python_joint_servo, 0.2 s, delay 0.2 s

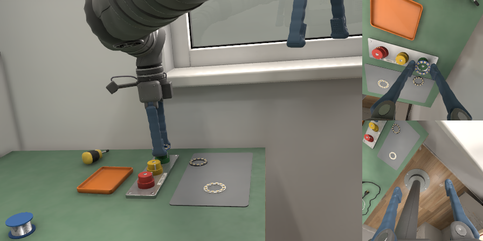R joints 94 37 -78 122 -123 126 -147, 400 -115 285, 0 0 -100, 17 -99 0, 124. L joints 78 8 -90 39 -124 97 -122, 682 105 49, -4 -2 -100, 83 -56 -2, 43. Camera -103 434 344, 86 -43 -27, -47 -88 -9
right.servo_j([1.646, 0.648, -1.354, 2.133, -2.151, 2.194, -2.572])
right.gripper.move(0.124)
left.servo_j([1.363, 0.131, -1.572, 0.687, -2.162, 1.701, -2.128])
left.gripper.move(0.043)

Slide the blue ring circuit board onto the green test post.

left.servo_j([1.359, 0.123, -1.573, 0.672, -2.161, 1.698, -2.133])
left.gripper.move(0.033)
